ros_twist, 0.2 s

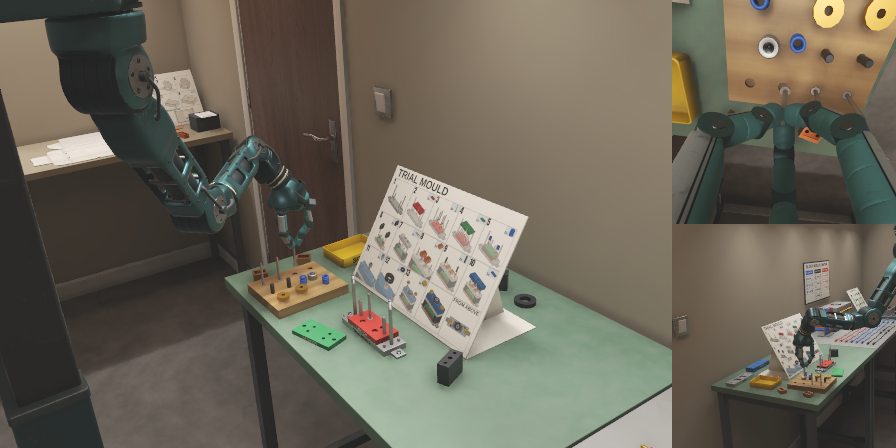R 493 271 117, 2 1 -100, -92 39 -1, 1, tips 0 -9 152, 7 4 152, -7 4 152. Base. Camera -147 -954 746, 49 78 -39, 83 -55 -7

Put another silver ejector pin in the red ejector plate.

twist: {linear: {x: -0.060, y: -0.195, z: 0.030}, angular: {x: 0.14, y: -0.36, z: -0.38}}
gripper: {position: 0.000}
thumb: {thumb_x: 0.000, thumb_y: 0.000, thumb_z: 0.000}
index: {index_x: 0.000, index_y: 0.000, index_z: 0.000}
middle: {middle_x: 0.000, middle_y: 0.000, middle_z: 0.000}
cmd_vel: {linear: {x: 0.000, y: 0.000}, angular: {z: 0.00}}
